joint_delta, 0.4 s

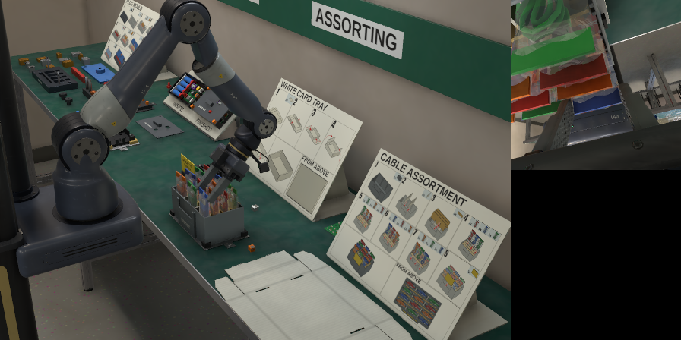R joints 6 51 91 -1 81 -3, 357 -34 143, -67 6 -74, -6 -100 -3, 55. Torso joints 581. Base. Camera -359 -1503 1000, 45 78 -44, 86 -51 0

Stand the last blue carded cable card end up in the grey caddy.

R499509500500489501496 B500500500
